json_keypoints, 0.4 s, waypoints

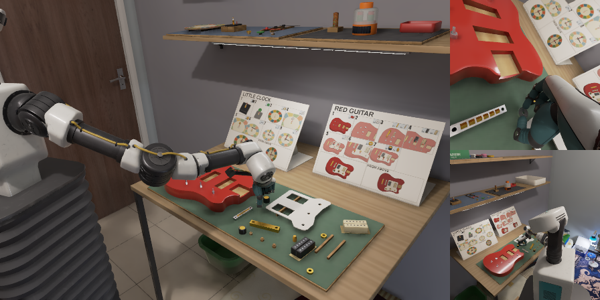R 419 -629 817, 0 0 -100, 95 30 0, 9, tips 17 25 107, 19 54 109, 7 45 63, -10 43 56, -22 41 50. Base. Camera -558 -1007 1504, 81 42 -41, 42 -90 -8
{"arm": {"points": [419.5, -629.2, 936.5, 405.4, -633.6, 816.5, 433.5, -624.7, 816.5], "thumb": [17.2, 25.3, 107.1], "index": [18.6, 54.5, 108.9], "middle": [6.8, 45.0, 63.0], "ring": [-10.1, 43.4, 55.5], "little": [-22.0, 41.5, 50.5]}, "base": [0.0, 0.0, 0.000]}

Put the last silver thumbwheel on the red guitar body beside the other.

{"arm": {"points": [424.0, -621.7, 979.1, 414.4, -624.7, 859.1, 433.5, -618.7, 859.1], "thumb": [17.1, 28.0, 104.5], "index": [20.3, 47.2, 104.5], "middle": [6.8, 45.1, 63.0], "ring": [-10.2, 43.7, 55.4], "little": [-21.2, 40.5, 51.4]}, "base": [0.3, 0.1, 0.000]}
